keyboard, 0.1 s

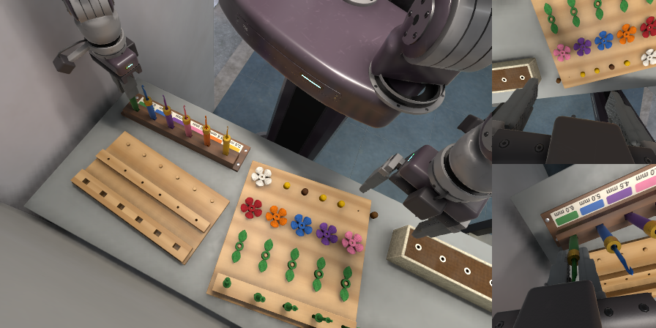R -221 545 429, 1 100 0, 78 0 -62, 16. L 285 417 126, 1 100 0, -71 1 70, 94. Base. Camera 663, 9 91 41, 99 -10 0

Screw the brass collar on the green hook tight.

R> z15
